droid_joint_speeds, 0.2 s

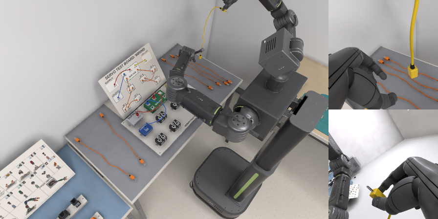R joints 94 67 -55 92 152 -73 -57, 444 -222 1386, 22 64 -74, -11 77 63, 2, tips 12 29 105, 13 48 105, 5 38 53, -9 36 47, -18 35 43. L joints 88 5 -100 73 82 -37 52, 555 -172 1027, -22 -37 -90, -87 50 1, 15, tips 13 -20 104, 13 -59 105, 5 -37 62, -8 -33 55, -18 -33 50. Torso joints 791. Base. Camera -21 725 2067, 37 -40 -84, -75 -66 -2

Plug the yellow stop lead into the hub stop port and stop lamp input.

[0.00, 0.00, 0.00, 0.01, 0.00, 0.00, 0.00, 0.99, 0.000, 0.000, 0.000, 0.000, 0.000, 0.000, 0.000, 0.000, 0.000, 0.000, 0.000, 0.000, 0.000, 0.000, 0.000, -0.13, -0.29, 0.16, -0.39, 0.25, -0.05, -0.50, 0.82, 0.000, -0.001, 0.003, 0.000, 0.003, 0.003, 0.000, 0.000, 0.000, 0.000, -0.005, 0.000, 0.000, 0.000, 0.000, 0.000, 0.000, 0.000, 0.00]
